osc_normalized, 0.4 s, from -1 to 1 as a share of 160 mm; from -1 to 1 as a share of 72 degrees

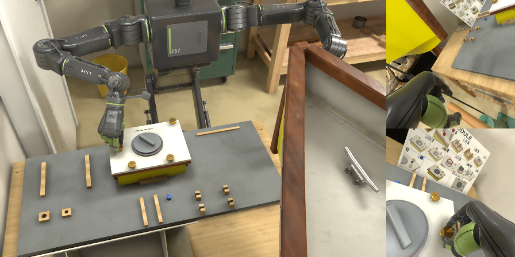R 450 -331 135, 3 -2 -100, 91 -42 4, 9, tips 16 30 124, 17 64 126, 6 45 63, -10 43 56, -22 42 51. L 475 377 192, 1 0 -100, -80 60 -1, 22, tips 15 -21 124, 15 -73 125, 7 -43 74, -10 -40 66, -21 -39 60. Base. Camera 1373 -309 1095, -69 18 -70, 25 97 1

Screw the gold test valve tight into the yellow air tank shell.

[-0.004, 0.003, -0.009, 0.000, -0.004, -0.690, 1.00, 0.000, 0.000, 0.000, 0.000, 0.000, 0.000, 0.000, 0.000, 0.000, 0.000, 0.000, 0.000, 0.000, 0.000, 0.000, 0.002, 0.004, -0.003, 0.000, 0.000, 0.000, 0.54, 0.000, 0.000, 0.000, 0.000, 0.000, 0.000, 0.000, 0.000, 0.000, 0.000, 0.000, 0.000, 0.000, 0.000, 0.000, 0.000, 0.000, 0.000]
